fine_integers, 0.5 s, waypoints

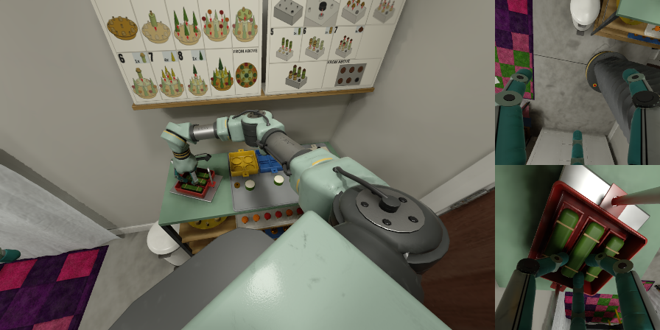R 585 -135 49, 2 4 -100, -58 81 2, 28, tips 0 -24 147, 17 12 145, -17 12 145. L 369 288 336, 0 0 -100, 19 -98 0, 142, tips 0 82 147, 71 -41 147, -71 -41 147. Base. Head -39 48. Camera 87 -49 634, 52 -42 -75, -63 -78 0
58518,-13494,4882,-9516,29638,528,2776,0,-2412,14651,1741,1180,14517,-1687,1163,14507,36876,28799,33627,31247,2970,-25,14210,0,8201,14657,7110,-4105,14652,-7109,-4104,14653,0,0,0,-6836,8375

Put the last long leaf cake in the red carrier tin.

58532,-13335,4649,-9578,29837,120,3747,0,-2979,14690,2185,1433,14530,-2109,1401,14537,36914,28886,33591,31245,2971,-43,14210,0,8202,14656,7110,-4105,14652,-7110,-4105,14652,-12,4,1,-6831,8374
